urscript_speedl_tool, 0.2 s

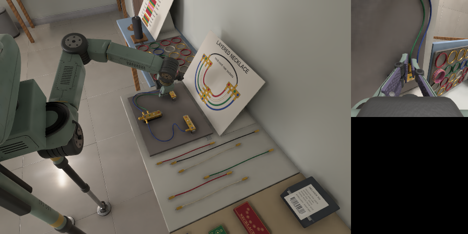R -77 748 794, -17 90 41, -34 -44 83, 7. Base. Camera 1593, -1 77 64, 100 2 0

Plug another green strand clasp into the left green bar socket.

speedl(in_tool([-0.022, 0.001, 0.005, 0.00, 0.00, 0.00]), a=5)
rq_move(255)
set_base([0.000, 0.000, 0.00])
